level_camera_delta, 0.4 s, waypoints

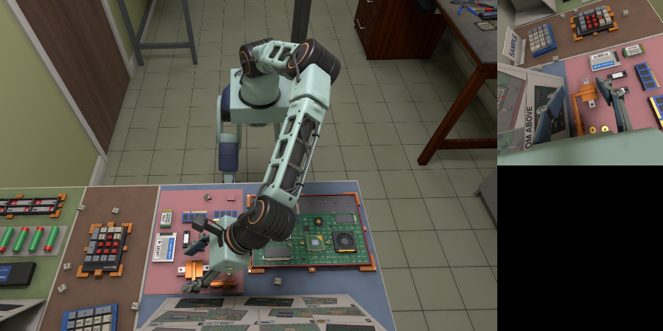R -144 741 260, -62 78 -4, -5 1 100, 74. Base. Camera 1648, -1 80 60, 100 2 0

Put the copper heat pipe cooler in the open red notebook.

R513505502500499504500 B500500500
